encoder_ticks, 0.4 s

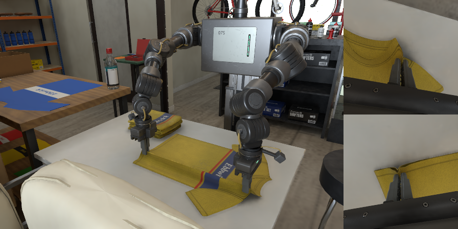R joints 85 0 -125 40 -62 23 48, 659 -157 36, 0 0 -100, -100 2 0, 4. L joints 85 10 -129 37 -60 27 35, 676 275 36, 0 0 -100, 100 -3 0, 4. Torso joints 727. Base. Camera 1351 452 560, -77 -52 -37, -55 83 -3
3018,2053,624,2502,1340,2310,2595,4,3019,2158,582,2468,1369,2359,2442,4,727,0,0,2048

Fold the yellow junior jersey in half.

3057,2071,648,2547,1309,2304,2601,5,3061,2178,604,2517,1336,2346,2445,2,727,0,0,2048
